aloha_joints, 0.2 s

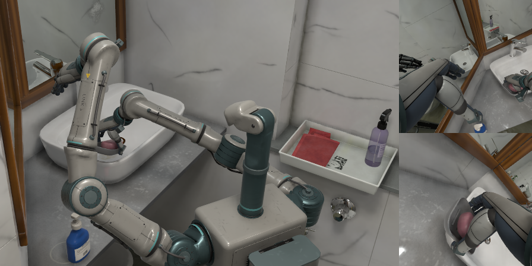R joints 95 -10 116 42 -88 -89 36, 647 168 185, 2 -3 -100, 77 64 -1, 80, tips 13 -3 122, 21 96 121, 4 88 123, -13 92 119, -28 89 104. L joints 154 49 86 73 -33 -143 115, 456 303 526, 21 -20 -96, -82 -57 -6, 93, tips 15 10 122, 21 -103 119, 4 -105 123, -13 -106 119, -28 -102 98. Torso joints 786. Camera -868 728 1292, 72 -44 -54, -49 -87 5
[2.689, 0.852, 1.508, 1.281, -0.581, -2.504, 2.000, 1.00, 0.015, 0.010, 0.122, 0.021, -0.103, 0.119, 0.004, -0.105, 0.123, -0.013, -0.106, 0.119, -0.028, -0.102, 0.098, 1.660, -0.176, 2.021, 0.735, -1.537, -1.550, 0.630, 0.86, 0.013, -0.003, 0.122, 0.021, 0.096, 0.121, 0.004, 0.088, 0.123, -0.013, 0.092, 0.119, -0.028, 0.089, 0.104, 0.786]

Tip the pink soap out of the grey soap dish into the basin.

[2.690, 0.852, 1.507, 1.282, -0.580, -2.504, 2.001, 1.00, 0.015, 0.010, 0.122, 0.021, -0.103, 0.119, 0.004, -0.105, 0.123, -0.013, -0.106, 0.119, -0.028, -0.102, 0.098, 1.670, -0.179, 2.023, 0.674, -1.527, -1.526, 0.686, 0.71, 0.014, 0.034, 0.120, 0.021, 0.080, 0.123, 0.004, 0.078, 0.122, -0.012, 0.084, 0.119, -0.028, 0.089, 0.104, 0.786]
